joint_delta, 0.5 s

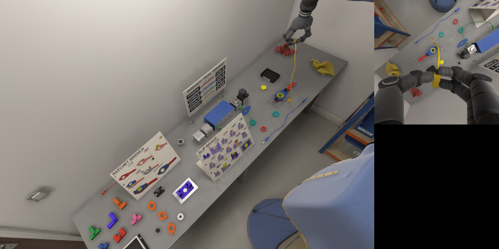R joints 133 44 -135 86 -79 30 60, 822 -474 1348, 1 0 -100, 44 90 0, 7, tips 0 -16 158, 15 12 159, -15 15 160. Torso joints 870. Base. Camera 138 518 2245, 51 -14 -85, -48 -86 -14

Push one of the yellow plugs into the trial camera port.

R503501501505498499503493t500517490i500489494m500484491 B495507496
